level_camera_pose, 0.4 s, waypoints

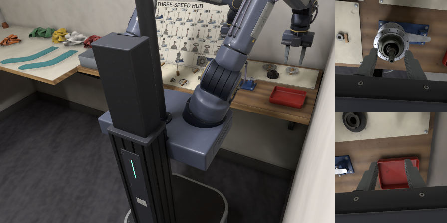R 488 523 1029, 0 100 0, 86 0 -51, 46. L 251 502 1111, 0 100 0, 86 0 -51, 47. Base. Camera 1501, -5 58 81, 100 9 0
R622631507500600500586500449046 L563626528500600500586500449047 B500500500

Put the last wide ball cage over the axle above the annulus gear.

L554617529500600500582500443060
